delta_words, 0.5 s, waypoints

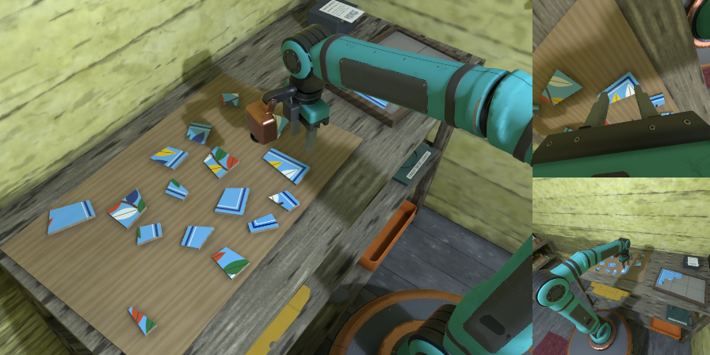R 83 756 765, 0 100 1, 51 0 -86, 45. Camera 856, 0 76 65, 100 0 0

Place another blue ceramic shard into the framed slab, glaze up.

R left 93 down 42 near 174 cw 9
